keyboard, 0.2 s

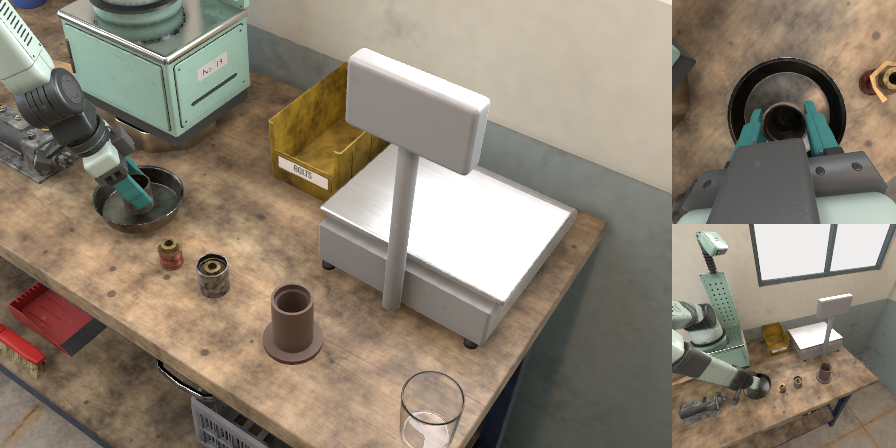R -304 882 994, 42 90 14, 32 0 -95, 49. Camera 1835, 2 69 72, 100 -3 0

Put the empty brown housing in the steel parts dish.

> f1 z18
